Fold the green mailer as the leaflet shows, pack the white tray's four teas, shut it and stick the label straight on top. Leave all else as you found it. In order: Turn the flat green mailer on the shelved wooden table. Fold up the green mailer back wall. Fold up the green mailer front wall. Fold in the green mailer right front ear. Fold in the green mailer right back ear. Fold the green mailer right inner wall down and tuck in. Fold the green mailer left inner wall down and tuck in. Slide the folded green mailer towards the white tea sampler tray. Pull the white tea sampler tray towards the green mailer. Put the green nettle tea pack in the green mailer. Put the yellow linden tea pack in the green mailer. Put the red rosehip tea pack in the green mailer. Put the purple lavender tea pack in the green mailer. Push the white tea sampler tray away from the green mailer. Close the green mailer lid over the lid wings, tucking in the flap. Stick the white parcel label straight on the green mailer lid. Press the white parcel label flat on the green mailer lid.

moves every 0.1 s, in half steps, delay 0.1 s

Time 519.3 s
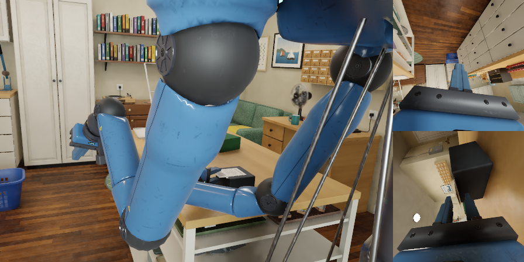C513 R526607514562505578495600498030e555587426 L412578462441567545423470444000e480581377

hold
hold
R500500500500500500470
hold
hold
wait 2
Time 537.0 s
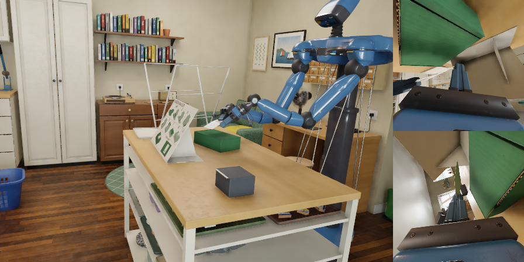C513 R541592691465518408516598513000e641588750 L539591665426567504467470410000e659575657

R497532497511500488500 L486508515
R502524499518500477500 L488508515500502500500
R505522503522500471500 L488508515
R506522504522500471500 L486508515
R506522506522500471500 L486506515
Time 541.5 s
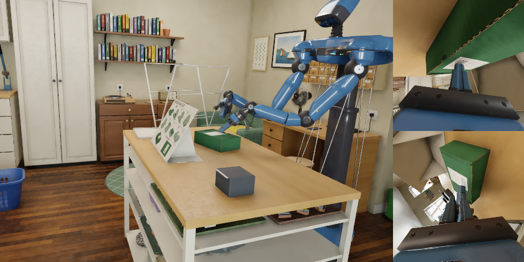C513 R545587715476551417546581536012e634585756 L541605690426567505467469411000e662576667

hold
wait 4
R497500499
hold
R497502499
hold
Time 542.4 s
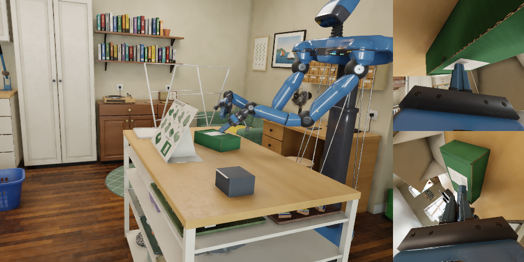C513 R545587715476551417546581536012e634585756 L541605690425566505467469411000e662576666

hold
hold
R494492508500500500538 L500480500499500498540
R491486518 L504450499499500498540
R491482522 L518432490500500500540
R492482522 L539436478500500500540
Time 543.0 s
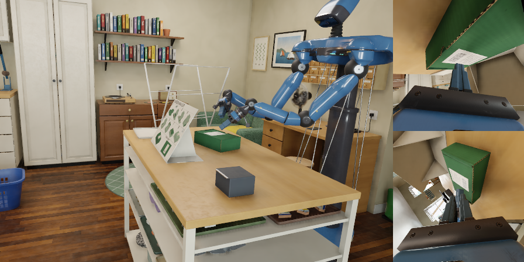C513 R544586718476551417546581536013e633584757 L542598690426567505467469411000e661576667

R494482521 L562448464500500500540
R492480520 L575460454500500500528
R492482520 L580466450
R492484520 L575468454
R494490513 L548480473
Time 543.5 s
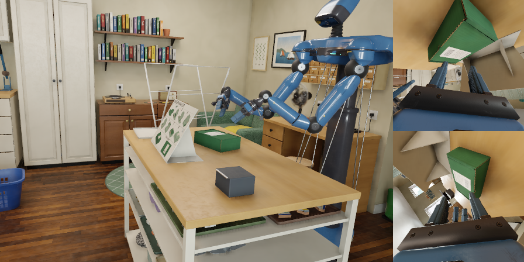C513 R542581723476551417546581536050e629582759 L561585679425567505467469411050e672583662

L516494490
hold
hold
hold
hold
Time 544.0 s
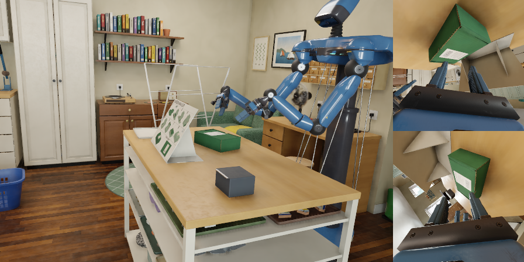C513 R541580724476551417546581536050e628581760 L565584677426567505467469411050e676585660

R504498499
L499500498
L499500498
hold
hold
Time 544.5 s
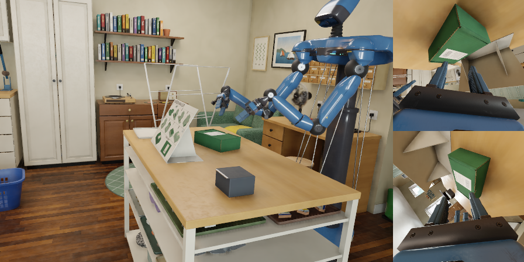C513 R541580724476551417546581536050e628581760 L565584677426567505467469411050e676585660

hold
hold
hold
hold
hold
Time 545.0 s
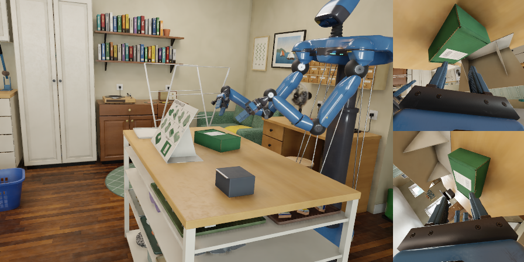C513 R541580724476551417546581536050e628581760 L565584677426567505467469411050e676585660

hold
hold
hold
hold
hold
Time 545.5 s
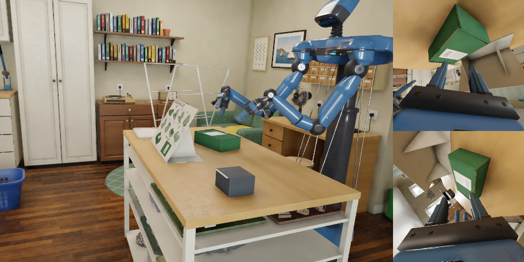C513 R541580724476551417546581536050e628581760 L565584677426567505467469411050e676585660

done
